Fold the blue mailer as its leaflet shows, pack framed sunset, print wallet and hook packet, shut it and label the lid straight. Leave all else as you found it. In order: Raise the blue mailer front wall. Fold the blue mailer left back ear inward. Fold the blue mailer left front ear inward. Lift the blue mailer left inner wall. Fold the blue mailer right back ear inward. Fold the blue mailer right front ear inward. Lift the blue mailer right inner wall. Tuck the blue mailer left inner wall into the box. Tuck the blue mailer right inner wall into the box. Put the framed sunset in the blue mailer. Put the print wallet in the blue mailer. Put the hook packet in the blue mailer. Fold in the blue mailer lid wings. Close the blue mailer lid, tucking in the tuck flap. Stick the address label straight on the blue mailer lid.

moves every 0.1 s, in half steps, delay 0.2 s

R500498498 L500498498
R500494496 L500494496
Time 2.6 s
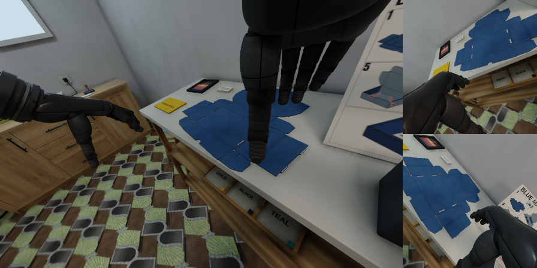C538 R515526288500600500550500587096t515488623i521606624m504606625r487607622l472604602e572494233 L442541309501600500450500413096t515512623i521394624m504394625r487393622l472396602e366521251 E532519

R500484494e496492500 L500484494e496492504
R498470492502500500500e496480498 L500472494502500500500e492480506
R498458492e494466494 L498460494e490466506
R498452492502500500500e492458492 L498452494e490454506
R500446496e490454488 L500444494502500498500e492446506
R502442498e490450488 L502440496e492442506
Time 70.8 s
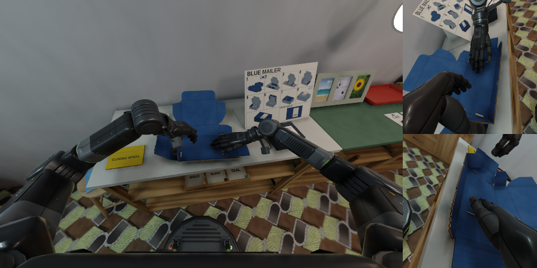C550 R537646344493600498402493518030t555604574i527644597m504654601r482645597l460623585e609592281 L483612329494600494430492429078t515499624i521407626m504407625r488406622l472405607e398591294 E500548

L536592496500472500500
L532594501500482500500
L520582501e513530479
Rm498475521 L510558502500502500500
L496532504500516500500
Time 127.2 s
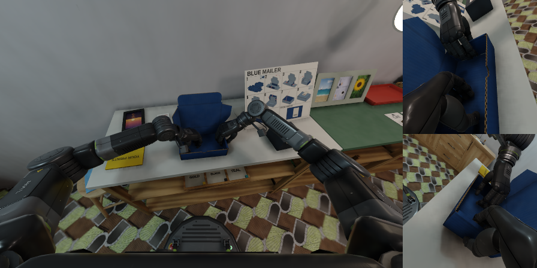C550 R528636351492600499402492485004t516542623i521561625m504561624r488561621l473563609e596591294 L489635344500600500419500441032t515477624i521430625m504429625r488428621l472427609e399588296 E500548

Rt500508497 L529448481518484493500
Ri500494498 L531476479526476491500
Rt500507497 L533492476530474489500
Rt499508497 L537496476532474489500
L539498476532474489500
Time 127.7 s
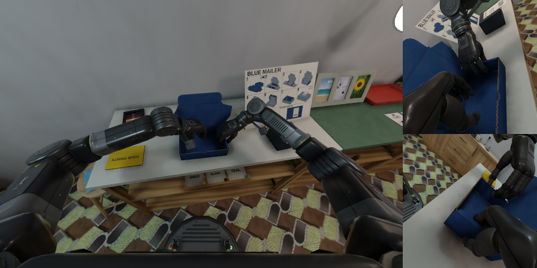C550 R528636351491600498403491477005t516541623i521562625m504561624r488560621l472563609e594591295 L495618342503599511426510434034t515478624i521429625m504429626r488428621l472427609e401585298 E500548

L541498476532472489500
L541498474532472491500e558554491
Rt499507498m500497499e502494502 L541498476530472491500e562550489
L541498476532474491500e567550487
L541500476532474489500e569552481
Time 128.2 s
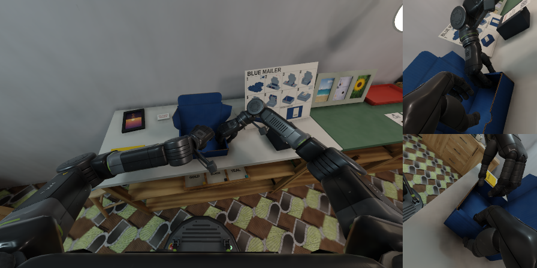C550 R528636351491600498403491478005t516541623i521562625m504560624r488560621l472563609e594591295 L505618338505593537444534425034t515478624i521429625m504429626r488428621l472427609e411598296 E500548

L541502478532474489500e571548479
L547508482526476491500e577540480
L564524489520482493500e583532482
L564530495
L540520498
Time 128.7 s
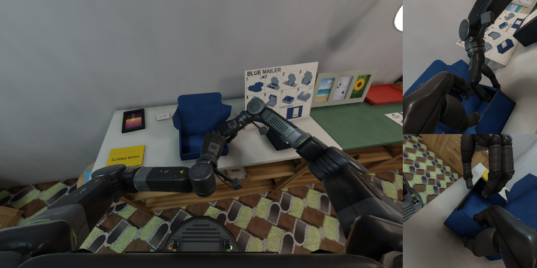C550 R528636351491600498403491478005t516541624i521562625m504561624r488560621l472563609e595590295 L515618334502580560464556426034t515478624i521429625m504429626r488428621l472427609e428610292 E500548

L512504497502500500500
hold
hold
hold
hold
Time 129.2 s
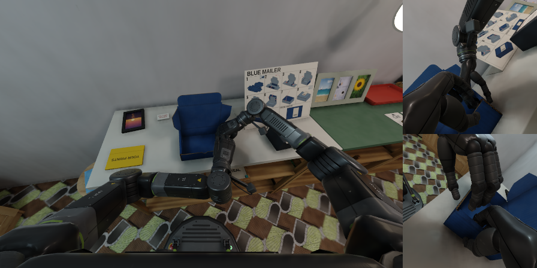C550 R528636351491600498403491478005t516541624i521562625m504561624r488560621l472563609e594590295 L524622334500577564467560427034t515478624i521429625m504429626r488428621l472427609e437612291 E500548

hold
R498498496
R498498494 L496496496
hold
hold
hold
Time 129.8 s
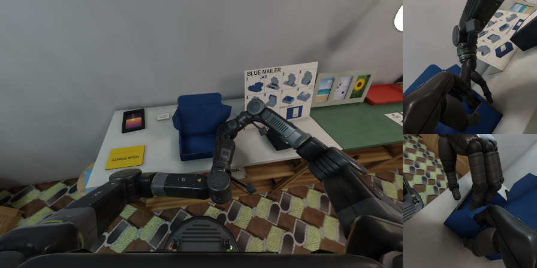C550 R528636350491600498403491478005t516541624i521562625m504561624r488560621l472563609e595590295 L524622334500577564467560427034t515478624i521429625m504429626r488428621l472427609e437612291 E500548

L494510498
L492522496
R498496498 L492530494
L496528496500502500500
L498526498
Rt500506498i500496499m500497499 L498526500i500501500
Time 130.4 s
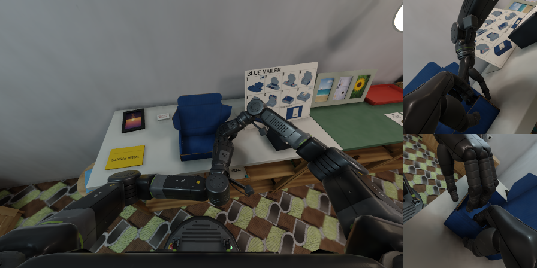C550 R528636350491600498403491478005t516541624i521562625m504561624r488560621l472563609e595590295 L523625333500577564467560427034t515478624i521429625m504429626r488428621l472427609e435614289 E500548

Rt500502500i500499500m500499500 L498518500
Rt501500500i500501500m500501500l500501500 L498506498
Rt500499500i500502500m500501500r500501500l500502500
Rt500499500i500503500m500502500r500502500l500503500
Rt500498500i500503500m500502500r500503500l500503500
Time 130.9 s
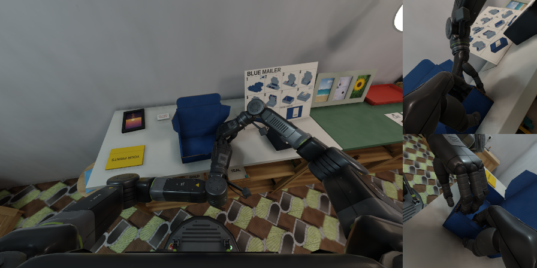C550 R528636350491600498403491478007t516539624i521562625m504561624r488561621l473563609e595590295 L523630334501577564467560428034t515478624i521429625m504429626r488428621l472427609e434615288 E500548

Rt500493500i500506500m500506500r500506500l500505500
Rt500489500i500504500m500506500
Ri500501500m500503501r500503500
Rm500500501
hold
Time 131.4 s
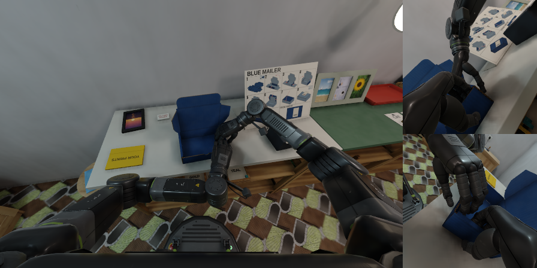C550 R528636350491600498403491478020t516532624i521568625m504567624r488567621l473569609e595590295 L523630333501577564466560428034t515478624i521429625m504429626r488428621l472427609e434615288 E500548

Rt500499500
hold
hold
L498482498e502492510
L498466498e505488514
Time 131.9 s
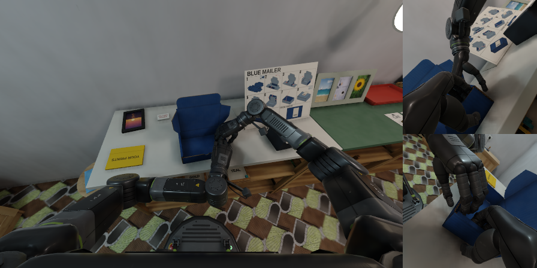C550 R528636350491600498403491478025t515527624i521567625m504568625r488568621l473570609e595590295 L523630333501577564466560428034t515478624i521429625m504429626r488428621l472427609e434615288 E500548

L498454498e507486516
R498498498500502500500 L498456498
R494498496500510500500 L498470498
R492496494500518500500 L498486498
R494496496500516500500
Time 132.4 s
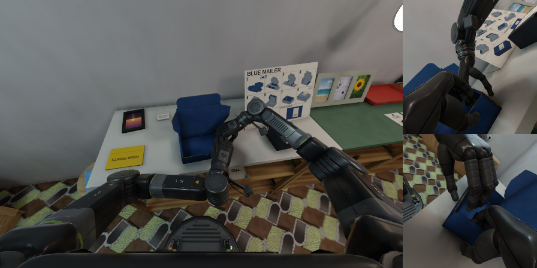C550 R528636350491600498403491478025t515527624i521567625m504568625r488568621l473570609e595590295 L523624333501577564466560428034t515478624i521429625m504429626r488428621l472427609e435613290 E500548

hold
hold
Rt500502500i500498500m500497500r500498501l500498501
Rt500505500i500495500m500495500r500496501l500495501
Rm500495500r500496500l500495500
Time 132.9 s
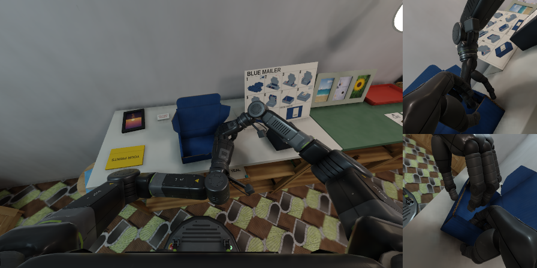C550 R527636350491600499401491487025t515527624i521567625m504567625r488568621l473570609e597591293 L523622333501577564466560428034t515478624i521429625m504429626r488428621l472427609e435612291 E500548

Rt500504500i500495500m500495500r500494500l500495500
Rt499504500i500495500m500495500r500494500l500494500
Rt499504500i500495500m500494500r500495500
Rt500504500i500495500m500494500r500494500l500494500
Rt500499500i500495500m500494500r500497500l500494500
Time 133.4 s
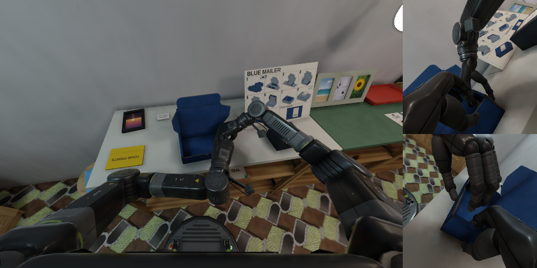C550 R527636350491600499401491487011t515533624i521559625m504559626r488560622l473562610e597591293 L523622333501577564466560428034t515478624i521429625m504429626r488428621l472427609e435612291 E500548

Ri500495500m500500499r500500499l500499500
Ri500494500
Rt501515495i499495497m500496498r500498499l500498499
Rt503528490i498489494m500491497r500498499l500498499
Rt504536484i498484491m501489496r500497499l500498499
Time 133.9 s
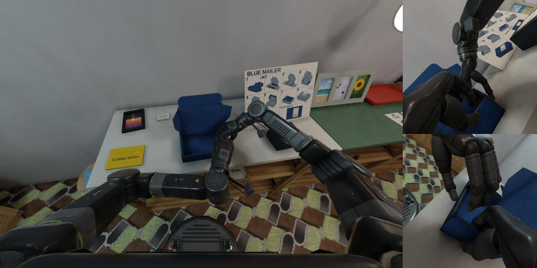C550 R527636350491600499401491487008t515532625i522554626m504556625r488558621l473558610e596591293 L523622333501577564466560428034t515478624i521429625m504429626r488428621l472427609e435612291 E500548

Rt504533485r500497499
Rt504530486i501480491m501489495
hold
Rt503530486i503479491
hold
